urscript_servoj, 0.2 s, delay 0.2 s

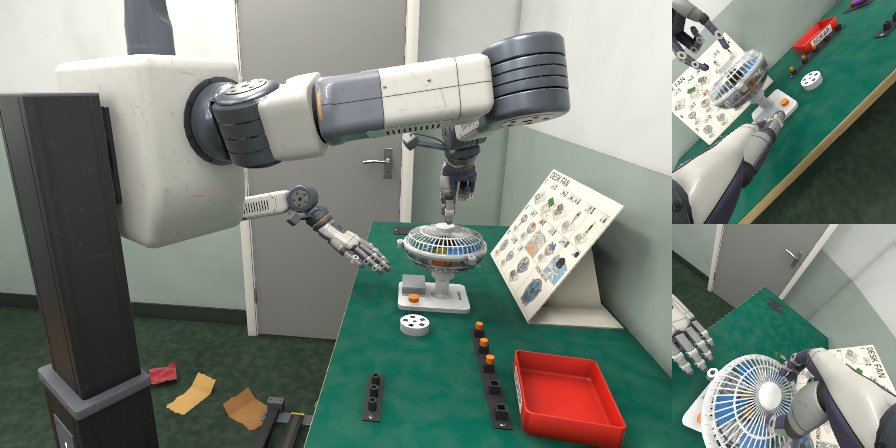R joints 109 61 -120 105 84 -40 19, 574 -261 1085, -1 -1 -100, 87 48 -1, 57, tips 15 11 125, 23 83 126, 6 83 125, -10 40 66, -21 39 60. L joints 33 21 -55 98 50 -60 -17, 479 -41 907, 3 -8 -100, -35 93 -9, 29, tips 56 -104 74, 26 -141 100, 4 -153 102, -18 -145 97, -40 -122 85. Torso joints 811. Base. Camera -334 -716 1356, 72 63 -29, 65 -76 -1
servoj([1.9043, 1.0595, -2.0934, 1.8351, 1.4656, -0.6936, 0.3287]) # right
rq_move(105) # right
set_thumb([0.015, 0.011, 0.125]) # right
set_index([0.023, 0.083, 0.126]) # right
set_middle([0.006, 0.083, 0.125]) # right
set_ring([-0.010, 0.040, 0.066]) # right
set_little([-0.021, 0.039, 0.060]) # right
servoj([0.5830, 0.3590, -0.9515, 1.7108, 0.8766, -1.0547, -0.2911]) # left
rq_move(179) # left
set_thumb([0.056, -0.104, 0.074]) # left
set_index([0.026, -0.141, 0.100]) # left
set_middle([0.004, -0.153, 0.102]) # left
set_ring([-0.018, -0.145, 0.097]) # left
set_little([-0.040, -0.122, 0.085]) # left
set_torso([0.811])
set_base([0.000, 0.000, 0.0000])

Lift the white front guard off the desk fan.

servoj([1.8783, 1.0429, -2.0849, 1.8016, 1.5178, -0.6730, 0.2479]) # right
rq_move(103) # right
set_ring([-0.010, 0.040, 0.065]) # right
set_little([-0.021, 0.039, 0.059]) # right
servoj([0.5831, 0.3588, -0.9512, 1.7083, 0.8786, -1.0532, -0.2931]) # left
set_thumb([0.056, -0.104, 0.075]) # left
set_index([0.026, -0.144, 0.096]) # left
set_middle([0.004, -0.154, 0.102]) # left
set_little([-0.040, -0.123, 0.085]) # left
set_base([0.000, 0.000, -0.0001])
